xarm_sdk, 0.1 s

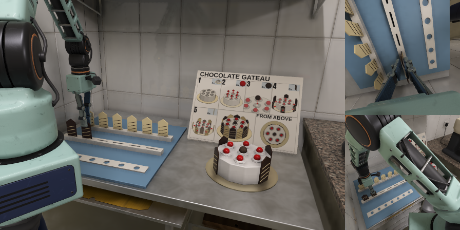R 307 442 899, 0 1 -100, -83 -55 -1, 12. Base. Camera -16 -477 1251, 60 73 -33, 78 -63 2
arm.set_servo_cartesian([306.5, 442.4, 898.7, -179.6, 0.1, -56.4])
arm.set_gripper_position(74)
base.move(0.0, 0.0, 0.0)

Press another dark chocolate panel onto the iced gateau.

arm.set_servo_cartesian([306.5, 442.4, 898.9, -179.6, 0.1, -56.4])
arm.set_gripper_position(0)
base.move(-0.1, -0.1, 0.0)
